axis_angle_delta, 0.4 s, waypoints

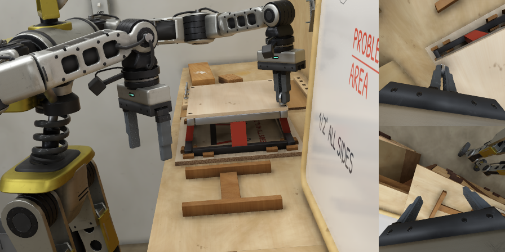R 360 -301 163, 0 0 -100, -77 64 0, 99. L 575 131 140, 0 1 -100, -88 48 0, 7. Base. Camera 694 -1250 492, -25 93 -28, 97 23 -10

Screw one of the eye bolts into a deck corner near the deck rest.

right position: 0.0 0.0 0.0
left position: 0.0 0.0 0.0; rotation: 0.00 0.00 -1.00 55.7; gripper: 0.7
base: 0.0 0.0 0.0
